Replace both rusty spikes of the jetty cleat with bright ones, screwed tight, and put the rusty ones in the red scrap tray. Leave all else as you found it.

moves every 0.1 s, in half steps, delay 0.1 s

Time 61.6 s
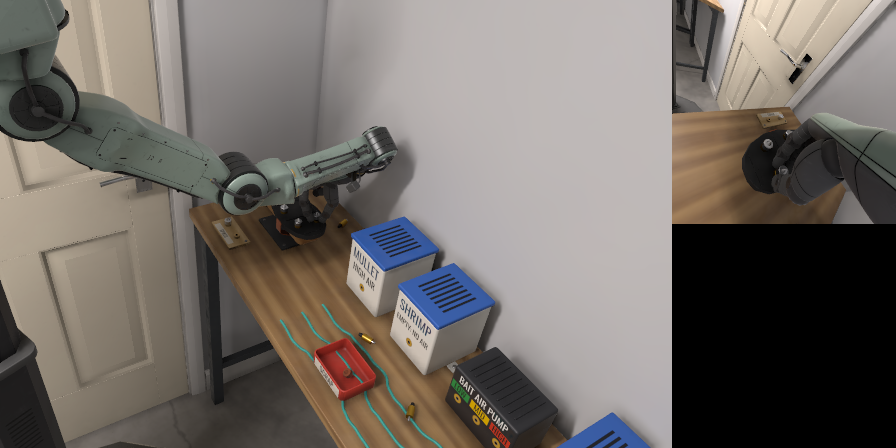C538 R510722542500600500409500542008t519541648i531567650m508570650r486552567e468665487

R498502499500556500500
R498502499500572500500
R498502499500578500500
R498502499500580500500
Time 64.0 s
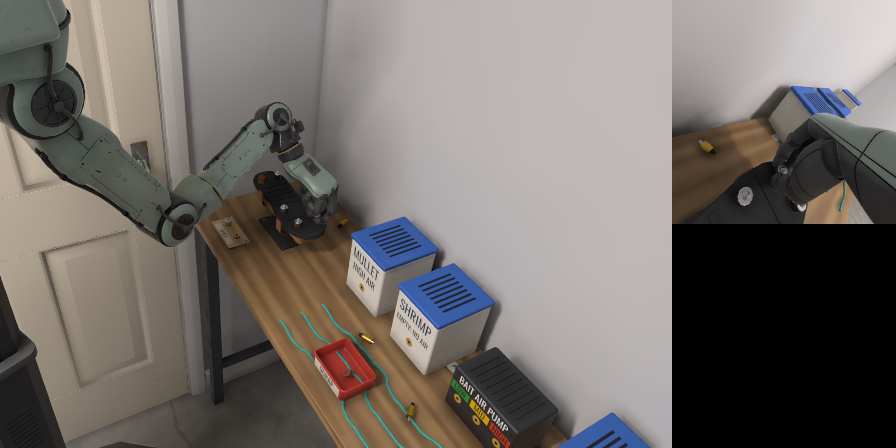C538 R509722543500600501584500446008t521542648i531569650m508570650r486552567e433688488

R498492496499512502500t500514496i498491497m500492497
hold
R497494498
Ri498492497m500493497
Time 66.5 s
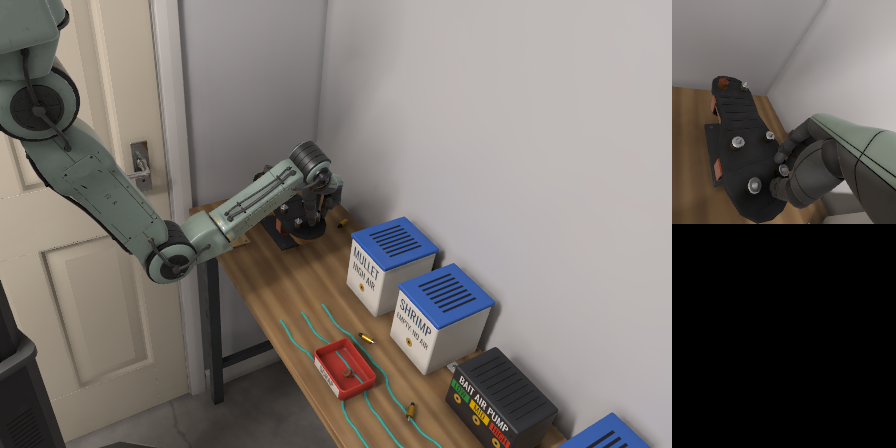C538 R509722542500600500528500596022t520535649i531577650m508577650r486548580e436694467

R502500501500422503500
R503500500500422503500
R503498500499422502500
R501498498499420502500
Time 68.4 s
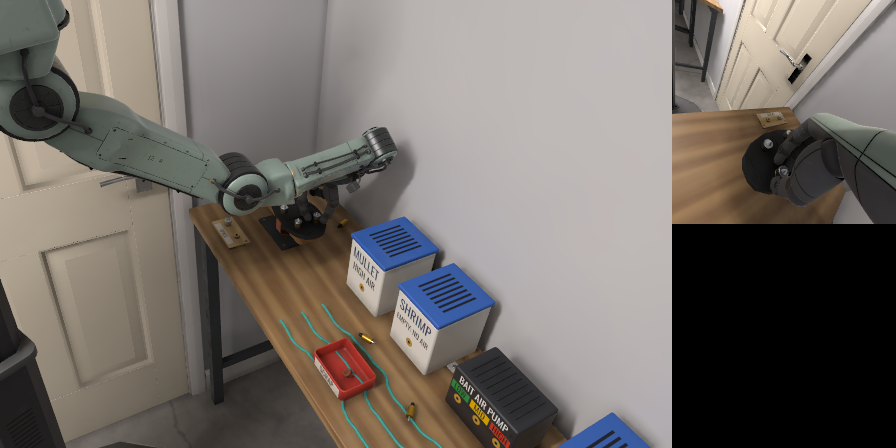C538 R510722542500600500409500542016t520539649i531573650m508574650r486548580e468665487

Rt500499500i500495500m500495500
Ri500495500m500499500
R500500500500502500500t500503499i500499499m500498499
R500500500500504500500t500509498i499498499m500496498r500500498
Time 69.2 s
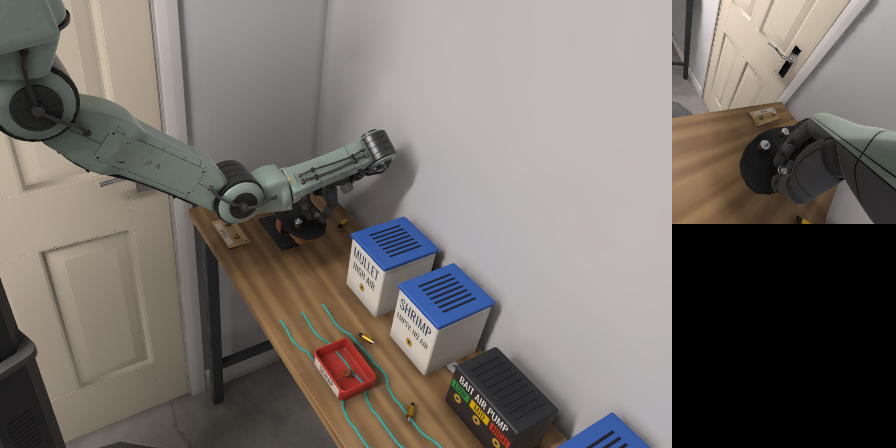C538 R510722543500600500418500557010t520541649i530569650m509570650r486548576e467668485

R498500499500574500500t500510497m499495498r500500497
R498500499500578500500t501511496i499494498m499494497r500501497
R498500499500578500500t501513496m499493497r500501497
R500500500501578498500i499493498r500501497
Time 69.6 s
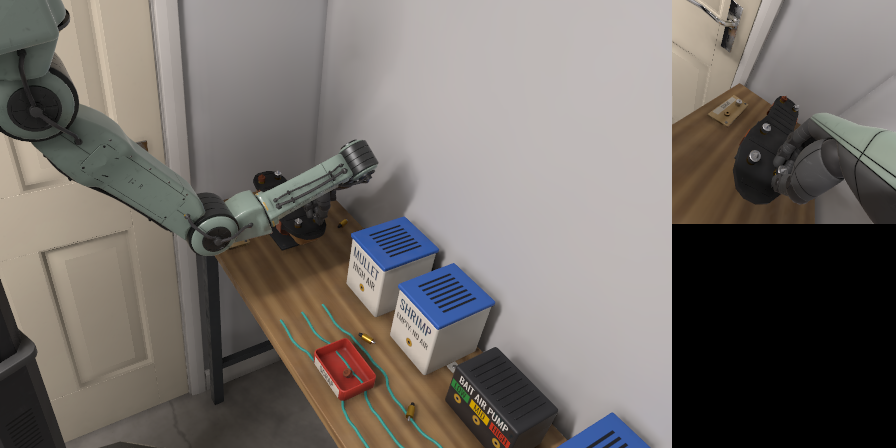C538 R510722542499600500462500592010t519541648i530569650m508571650r486549572e456682475

R500500500501578498500r500501497
R498500499500578500500
R498500499500578500500
R500500500498574499500r500502499
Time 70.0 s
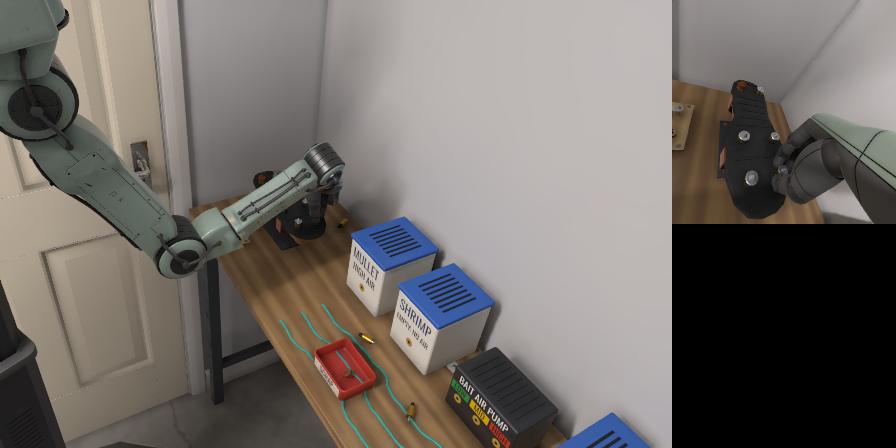C538 R510722543499600500522500598009t519541648i531569650m508570650r486550569e441692468

R498500499498570499500
R498500499500570500500
R500500500500568500500
R500500500498568499500
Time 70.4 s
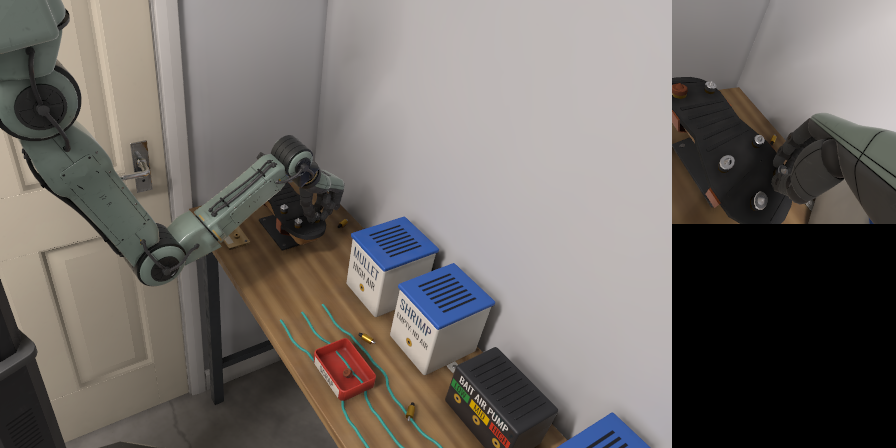C538 R509722543499600501570500571009t520542648i531569650m508571650r486552568e431696467

R498500499498568499500
R498500499500570500500
R500500500499570502500
R500500500497572500500
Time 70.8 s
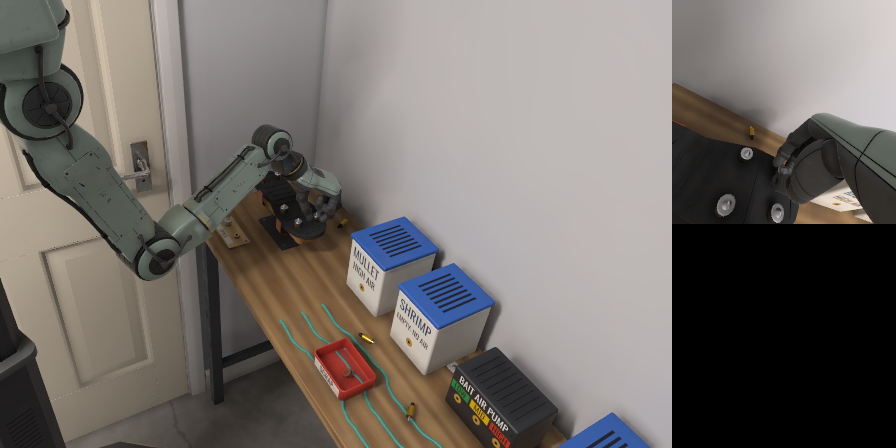C538 R509722543500600501597500526009t520542648i531569650m508571650r486552568e427696470

R498500499497576500500
R498500499498578499500
R500500500500580500500
R498500499499570502500
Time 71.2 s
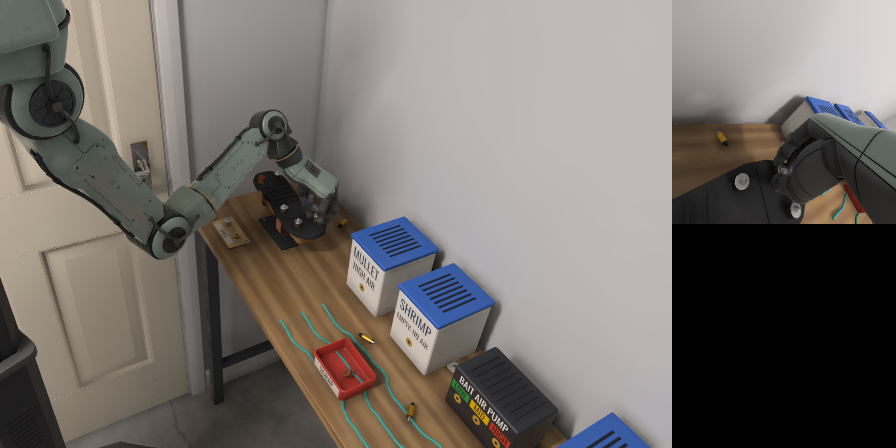C538 R509722543500600501595500467009t520542648i531569650m508570650r486552568e430692481

R498500499499552502500
R498500499499532502500
R498500499499514502500
hold
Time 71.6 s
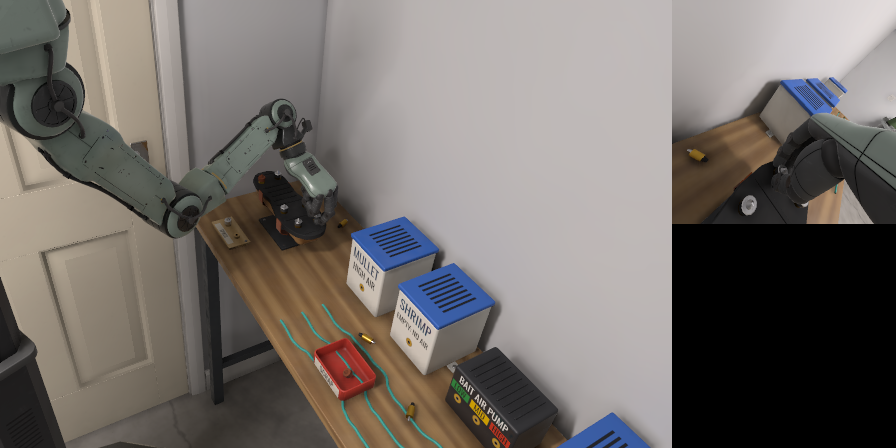C538 R510722543500600500577500437009t520542648i531569650m508570650r486552568e435686490

hold
R498500499500498500500t500509497i499495498m500495498
Rt500503499i500498499m500498499
R498500499500492500500t500499500i500501500m500501500
R498500499500486500500
R498500499502474501500t500499500i500501500m500501500
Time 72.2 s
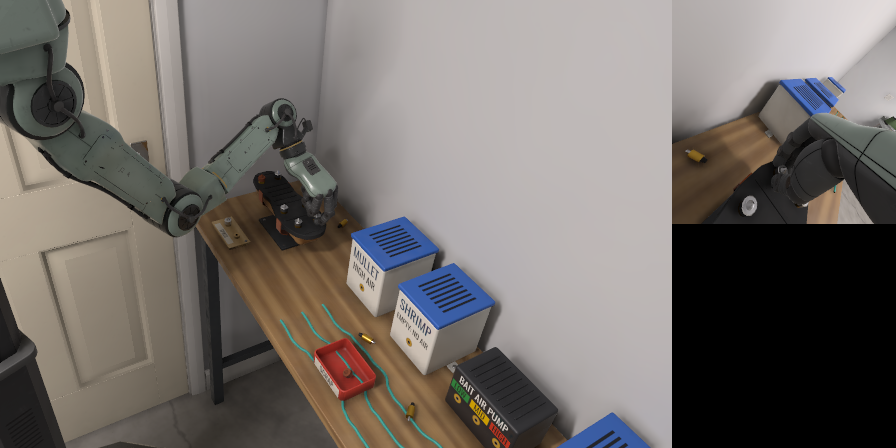C538 R510722543500600500578500438011t520540649i531570650m508571650r486552568e435686491

R498500499502462501500i500501500m500501500
R498500499500444500500t500497500i500503500m500504500
R500500500500428500500t499495500i499506500m500506500r500499503
R501500498500422500500t499496500i499506500r500499506
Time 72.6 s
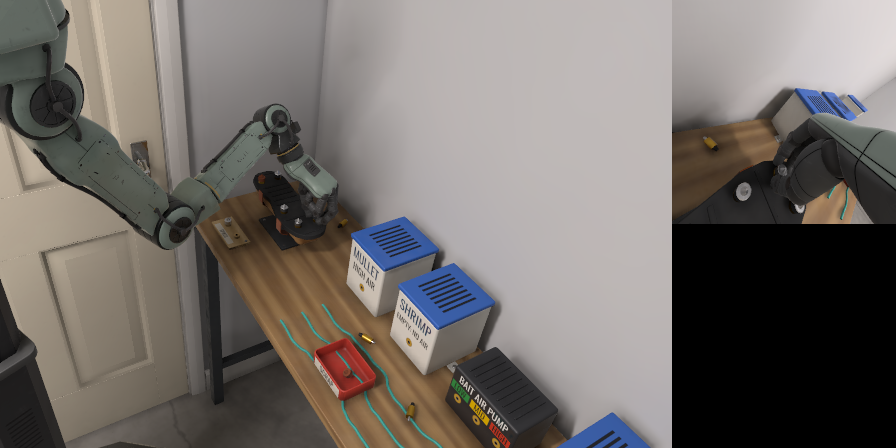C538 R509722543500600500593500463014t520539649i531573650m508573650r486552568e431690484

R500500497503422500500i500503500m500502500r500499506
R501498498503426500500r500499506
R501498498503428500500i500499500r500498505
R500500500503430500500r500498505
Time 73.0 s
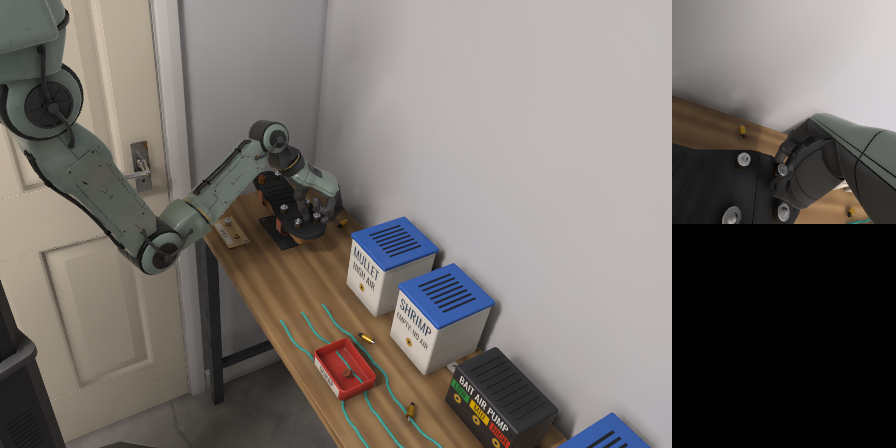C538 R509722543500600499599501514023t519535649i531578650m508577650r486551574e427696472

R500500500502432501500
R503498500502432501500
R503498500503432500500r500500501
R503500500503432500500
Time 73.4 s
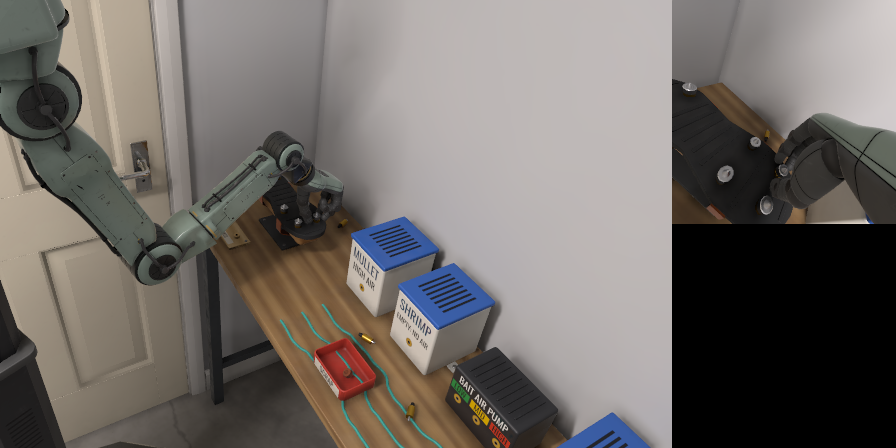C538 R509722543500600499573501568023t519535649i530577650m508577650r486549579e430696467

R501500498502432501500
R501498498500430500500
R503498500500426500500
R503500500500424503500
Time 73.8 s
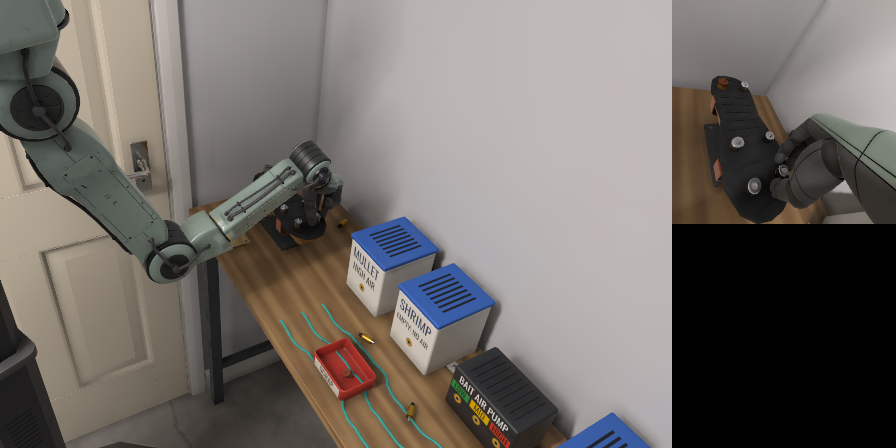C538 R509722542501600500528500596023t519535649i530577650m508577650r486549580e438694467

R503500500500422503500
R502498501500422503500
R502498501499422502500
R502498501500422500500
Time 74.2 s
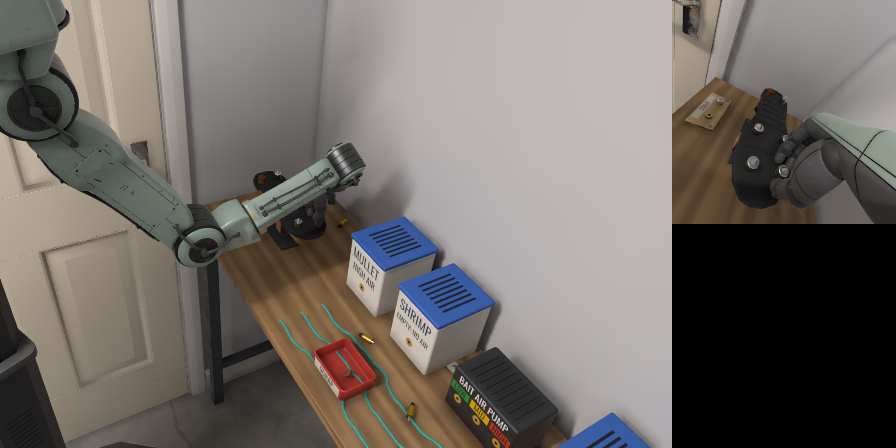C538 R510722542500600500469500595023t519535649i530577650m508577650r486549580e452685473

R502498501500422500500
R502498501499426502500
R499498502499444502500
R499498502500462500500
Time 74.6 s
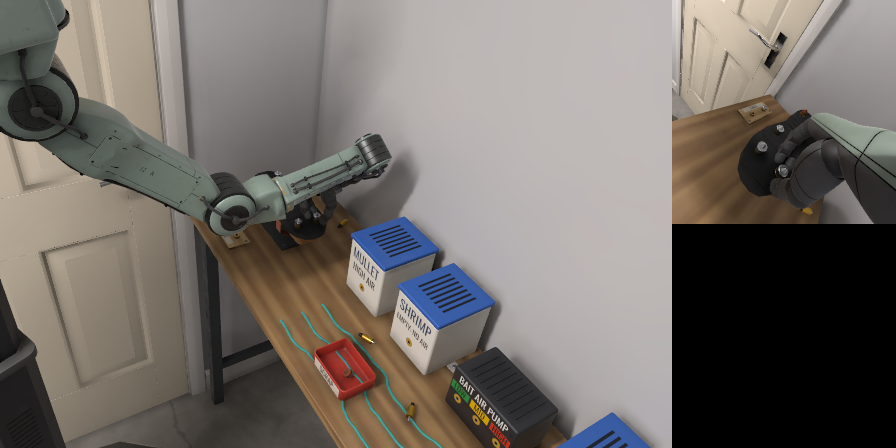C538 R510722542500600500421500561023t519535649i530577650m508577650r486549580e465671482

R500498500500478500500
R500498500500490500500
hold
hold
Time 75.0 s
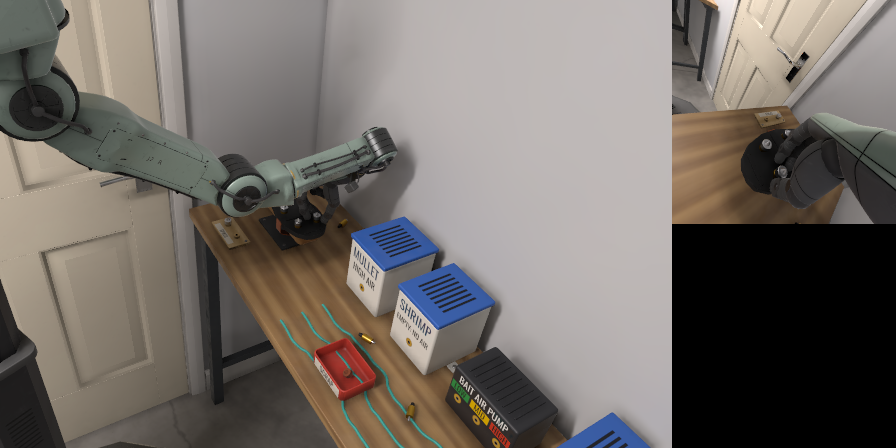C538 R510722543500600500410500544023t519535649i530577650m508577650r486549580e468666487

hold
R500500500t500503500i500496500m500497500
R501500498t500505500i500494500m500495500
Ri500494500
Rt500504500i500494500m500495500
